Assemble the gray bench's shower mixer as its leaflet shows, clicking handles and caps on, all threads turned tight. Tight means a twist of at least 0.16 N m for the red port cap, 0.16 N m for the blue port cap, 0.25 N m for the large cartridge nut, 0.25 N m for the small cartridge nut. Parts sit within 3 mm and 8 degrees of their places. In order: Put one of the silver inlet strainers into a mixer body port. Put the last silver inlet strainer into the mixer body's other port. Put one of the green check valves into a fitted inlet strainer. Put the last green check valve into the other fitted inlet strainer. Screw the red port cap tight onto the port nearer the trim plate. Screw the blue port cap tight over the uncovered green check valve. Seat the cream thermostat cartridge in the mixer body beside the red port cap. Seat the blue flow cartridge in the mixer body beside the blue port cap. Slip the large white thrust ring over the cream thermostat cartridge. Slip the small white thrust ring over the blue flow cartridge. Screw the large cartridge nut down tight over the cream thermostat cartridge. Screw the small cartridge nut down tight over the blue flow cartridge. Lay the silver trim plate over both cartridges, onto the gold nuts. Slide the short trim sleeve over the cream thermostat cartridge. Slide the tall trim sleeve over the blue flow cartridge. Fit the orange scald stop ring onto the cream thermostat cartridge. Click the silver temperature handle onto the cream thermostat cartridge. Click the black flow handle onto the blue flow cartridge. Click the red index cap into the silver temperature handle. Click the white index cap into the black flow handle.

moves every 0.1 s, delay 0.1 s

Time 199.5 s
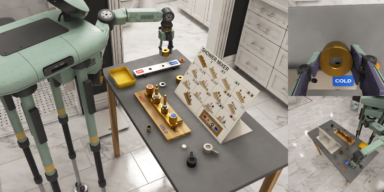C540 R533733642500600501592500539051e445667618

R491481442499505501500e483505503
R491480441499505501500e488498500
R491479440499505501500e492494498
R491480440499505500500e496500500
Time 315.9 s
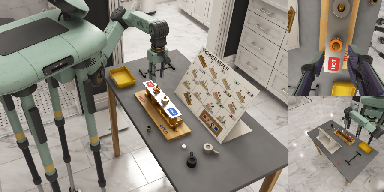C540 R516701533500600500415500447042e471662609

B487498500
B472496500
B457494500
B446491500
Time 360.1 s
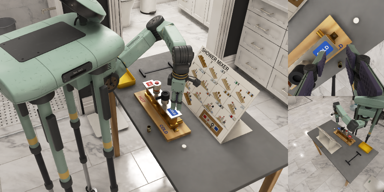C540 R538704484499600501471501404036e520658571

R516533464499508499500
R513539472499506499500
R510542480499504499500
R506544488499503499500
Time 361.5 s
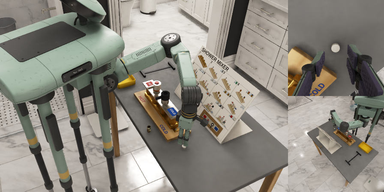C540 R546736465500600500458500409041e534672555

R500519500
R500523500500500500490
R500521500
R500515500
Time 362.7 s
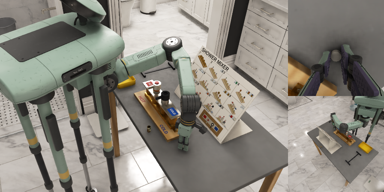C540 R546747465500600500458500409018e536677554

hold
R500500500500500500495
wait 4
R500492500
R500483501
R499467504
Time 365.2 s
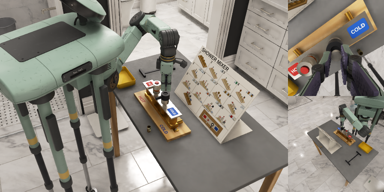C540 R526702513500600500485500401017e496664596

hold
hold
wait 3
R501500500
hold
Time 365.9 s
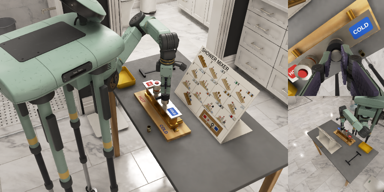C540 R526705514500600500486500401017e496665596

hold
hold
R500501500
R500503500
R500505500
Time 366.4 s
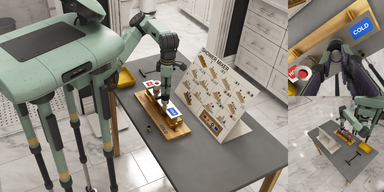C540 R526705514500600500486500401017e496665596

R500506500
R500506500
R500505500
hold
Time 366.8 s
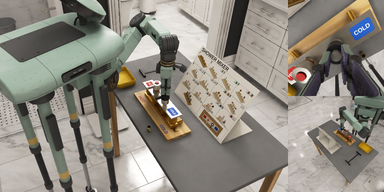C540 R526708514500600500486500401017e497666597

hold
hold
R500500500500500500511
hold
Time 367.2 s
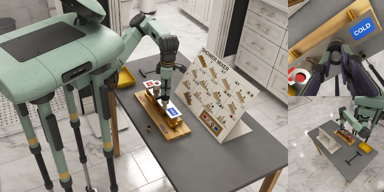C540 R526708514500600500486500401019e496666597

hold
hold
R500499499
R500496499
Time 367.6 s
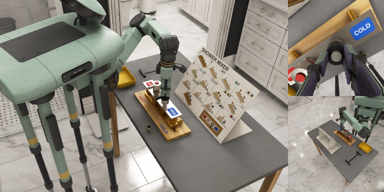C540 R526708514500600500486500401029e497666597

R500494499
R500495500
hold
hold
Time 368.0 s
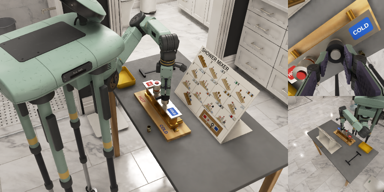C540 R526706513500600500486500401029e497665596

R500500500500500500478
hold
hold
hold
hold
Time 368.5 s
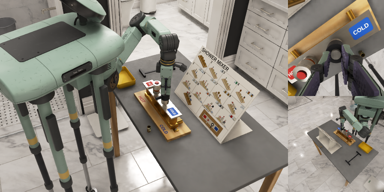C540 R526706513500600500486500401016e496665596

hold
hold
R500502500
R500505500
R500506500
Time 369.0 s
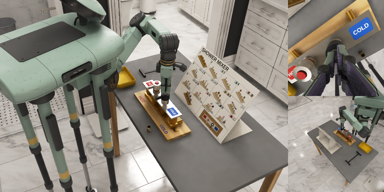C540 R526706513500600500486500401003e496665596

R500506500
hold
hold
hold
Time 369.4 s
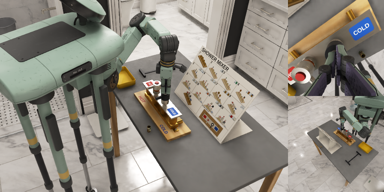C540 R526707513500600500486500401000e497665597

hold
R501496501500500500507
R502485503500500500540
R504467509500500500540e496492499
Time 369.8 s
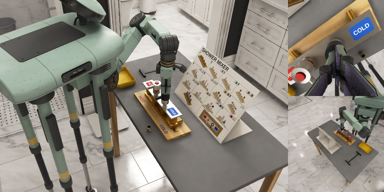C540 R526706514500600500486500401001e496665596

R507454514500500500540e494489498
R509449516500500500540e494486496
R509453515500500500540e495485495
R506468511500500500540e497489496
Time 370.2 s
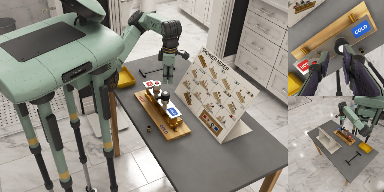C540 R528691518500600500486500401029e494661596

R503483507501500500540e498494498
R501495503501500500540
R501499500500500500540
R500500500500500500536
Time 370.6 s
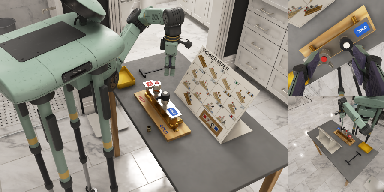C540 R530682521500600500486500401065e493658595

hold
hold
hold
hold
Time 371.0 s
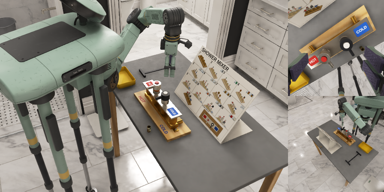C540 R530681521500600500486500401101e493658595

hold
hold
hold
hold
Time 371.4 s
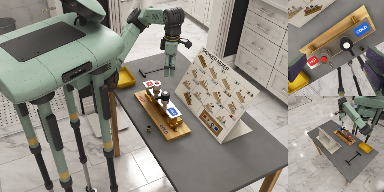C540 R530681521500600500486500401101e493658595

hold
hold
hold
hold
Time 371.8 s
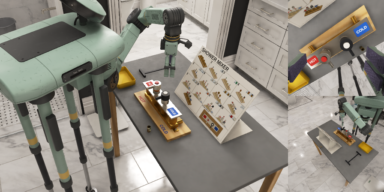C540 R530681521500600500486500401101e493658595

done
